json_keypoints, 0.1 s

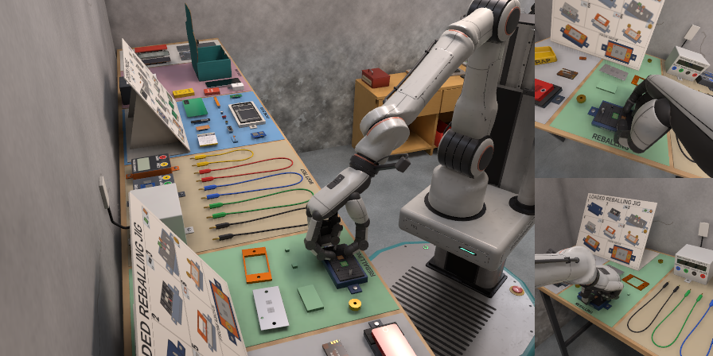R 599 -13 19, 16 30 -94, 83 -56 -3, 7, tips 24 47 155, 25 87 157, 9 62 105, -14 57 94, -30 56 84. Base. Camera 1254 452 721, -59 -61 -53, -70 71 -4
{"arm": {"points": [579.5, -49.6, 131.5, 588.2, -6.0, 19.2, 610.3, -20.7, 18.4], "thumb": [24.4, 46.6, 155.0], "index": [25.1, 87.1, 156.8], "middle": [8.8, 61.8, 105.1], "ring": [-14.0, 57.3, 93.7], "little": [-30.4, 55.7, 84.2]}, "base": [0.0, 0.0, 0.000]}

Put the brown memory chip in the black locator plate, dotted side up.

{"arm": {"points": [578.9, -47.7, 135.5, 584.8, -4.9, 22.7, 606.8, -19.1, 21.5], "thumb": [24.5, 46.7, 155.0], "index": [25.1, 86.5, 156.7], "middle": [8.7, 62.1, 105.6], "ring": [-14.1, 57.4, 94.0], "little": [-30.0, 55.8, 84.2]}, "base": [-0.1, -0.1, 0.000]}
